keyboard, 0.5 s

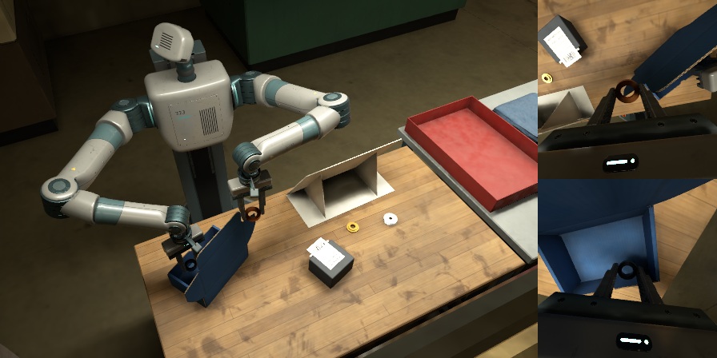R -304 1258 749, 0 100 0, -81 0 -58, 43. L -82 1093 842, 0 100 0, -94 0 -35, 54. Base. Camera 1348, -2 74 67, 100 3 0

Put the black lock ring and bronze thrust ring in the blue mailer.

R> f52 x10 L> a40 r27 w26 q3 x10
